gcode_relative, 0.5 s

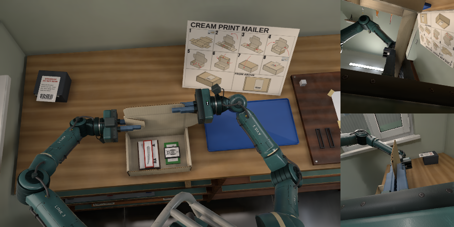R 513 -1 264, 1 100 0, 100 -1 -1, 2. L 510 136 156, -2 -100 -5, 100 -2 -1, 10. Base. Camera 63 62 1298, 39 -4 -92, -10 -100 0

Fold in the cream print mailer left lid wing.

T1 G91 G1 X0.0 Y0.0 Z0.0 A0.1 B0.0 C-0.1 S26.0
T2 G91 G1 X0.1 Y1.2 Z0.0 A0.0 B0.0 C0.0 S7.4
